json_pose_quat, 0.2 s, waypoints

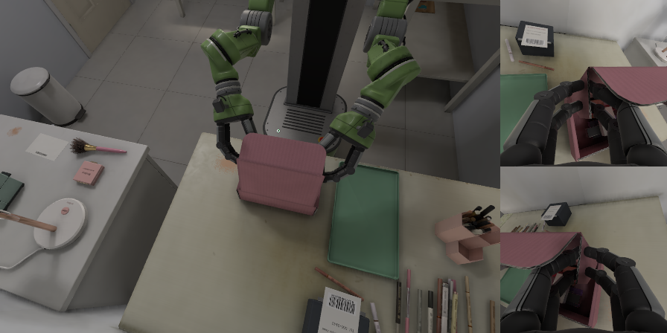R 703 -86 170, 73 39 -56, 30 -92 -25, 0, tips 18 -7 147, 18 8 145, -18 8 146, -18 -6 146. L 695 109 170, 76 -31 -58, -20 -95 25, 0, tips 18 8 147, 18 -6 145, -18 -8 145, -18 7 147. Base. Camera 962 62 691, -41 -21 -89, -31 95 -8
{"right": {"position": [0.703, -0.086, 0.170], "rotation": [0.182, -0.879, -0.081, -0.432], "gripper": 0.000, "thumb": [0.018, -0.007, 0.147], "index": [0.018, 0.008, 0.145], "middle": [-0.018, 0.008, 0.146], "ring": [-0.018, -0.006, 0.146]}, "left": {"position": [0.695, 0.109, 0.170], "rotation": [0.158, 0.887, -0.035, 0.432], "gripper": 0.000, "thumb": [0.018, 0.008, 0.147], "index": [0.018, -0.006, 0.145], "middle": [-0.018, -0.008, 0.145], "ring": [-0.018, 0.007, 0.147]}, "base": [0.000, 0.000, 0.000]}

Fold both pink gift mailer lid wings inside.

{"right": {"position": [0.687, -0.085, 0.159], "rotation": [0.182, -0.837, -0.088, -0.508], "thumb": [0.018, 0.003, 0.142], "index": [0.018, -0.001, 0.141], "middle": [-0.018, -0.004, 0.141], "ring": [-0.018, 0.006, 0.140]}, "left": {"position": [0.678, 0.107, 0.160], "rotation": [0.154, 0.846, -0.042, 0.509], "thumb": [0.018, -0.002, 0.142], "index": [0.018, 0.004, 0.141], "middle": [-0.018, 0.005, 0.140], "ring": [-0.018, -0.005, 0.141]}}
